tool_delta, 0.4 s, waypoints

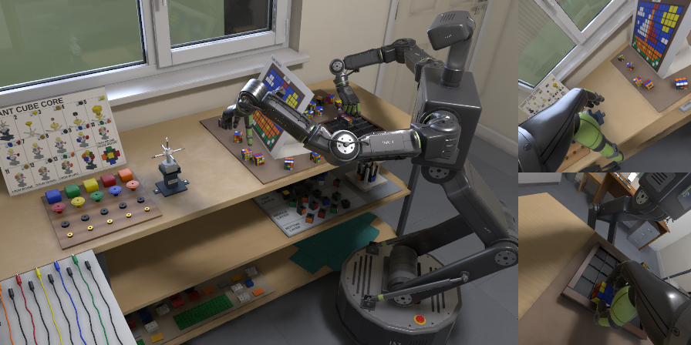R 434 1045 1931, 1 100 1, 52 1 -85, 19, tips 17 23 107, 17 68 108, 6 45 63, -10 43 56, -22 41 51. L -35 814 1362, 0 100 1, 48 1 -88, 96, tips 15 12 123, 21 -106 124, 4 -106 125, -13 -107 122, -28 -104 102. Base. Camera 1086, 2 58 82, 100 -3 0

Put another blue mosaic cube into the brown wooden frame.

R500500500500500500513t499491501i499510499m500500505r500497503l500498503 L500500500 B500500500
